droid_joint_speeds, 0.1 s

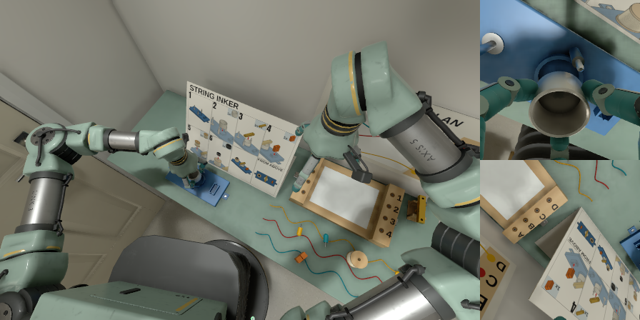R joints 118 53 -86 103 -124 144 87, 429 -300 339, 0 0 -100, 0 100 0, 142, tips 0 -82 147, 71 41 147, -71 41 147. L joints 90 26 -96 111 -124 100 3, 444 72 82, 1 -1 -100, 63 -78 1, 43, tips 0 30 146, 26 -15 146, -25 -15 146. Torso joints 326. Base. Camera 208 -195 793, 40 14 -91, 15 -98 -8

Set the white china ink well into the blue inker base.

[0.00, 0.00, 0.00, 0.00, 0.00, 0.00, 0.00, 0.00, 0.000, 0.000, 0.000, 0.000, 0.000, 0.000, 0.000, 0.000, 0.000, -0.04, 0.00, -0.03, 0.04, -0.08, -0.04, 0.07, 0.80, 0.000, 0.000, 0.000, 0.000, 0.000, 0.000, 0.000, 0.000, 0.000, 0.000, 0.000, 0.000, 0.00]
